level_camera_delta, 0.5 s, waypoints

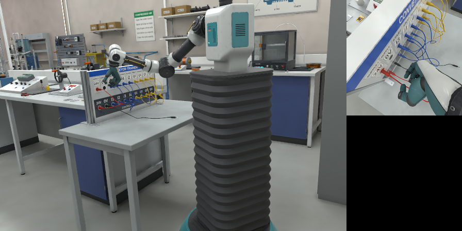R -422 237 1766, -57 79 -24, 39 51 77, 8, tips 17 31 107, 18 64 108, 6 43 74, -10 40 66, -22 39 59. Base. Camera 1256, -1 25 97, 100 6 0

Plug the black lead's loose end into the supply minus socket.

R551504469504458482501t500500500i500500500m500500500r500500500l500500500 B500500500
